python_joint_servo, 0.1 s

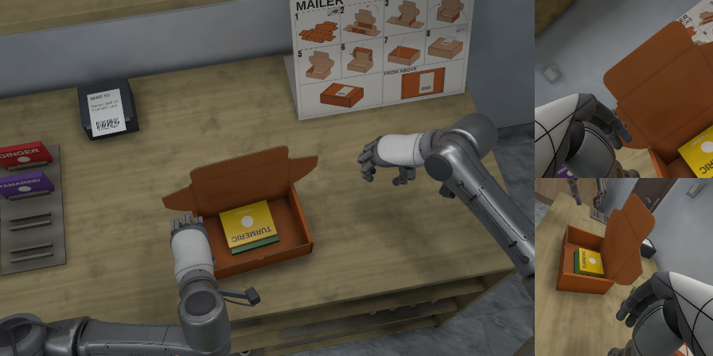R joints 29 67 -19 103 93 -71 -32, 607 -398 171, 0 0 -100, 52 86 0, 36, tips 14 25 134, 25 77 135, 6 77 135, -11 78 131. L joints 52 24 -77 125 -5 -112 92, 546 -7 176, 37 3 -93, -92 -7 -37, 36, tips 14 -25 134, 25 -77 136, 7 -76 135, -11 -77 131. Torso joints 755. Base. Camera 162 -68 1298, 40 -8 -91, -20 -98 0
right.servo_j([0.500, 1.174, -0.333, 1.799, 1.621, -1.235, -0.550])
right.gripper.move(0.036)
right.move_thumb(0.014, 0.025, 0.134)
right.move_index(0.025, 0.077, 0.135)
right.move_middle(0.006, 0.077, 0.135)
right.move_ring(-0.011, 0.078, 0.131)
left.servo_j([0.901, 0.422, -1.346, 2.185, -0.088, -1.950, 1.604])
left.gripper.move(0.036)
left.move_thumb(0.014, -0.025, 0.134)
left.move_index(0.025, -0.077, 0.136)
left.move_middle(0.007, -0.076, 0.135)
left.move_ring(-0.011, -0.077, 0.131)
torso.move(0.755)
base.move(0.000, 0.000, 0.000)

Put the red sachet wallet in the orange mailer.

right.servo_j([0.501, 1.174, -0.334, 1.799, 1.620, -1.236, -0.549])
right.move_index(0.024, 0.077, 0.135)
right.move_ring(-0.011, 0.077, 0.131)
left.servo_j([0.859, 0.563, -1.249, 2.295, 0.026, -1.912, 1.555])
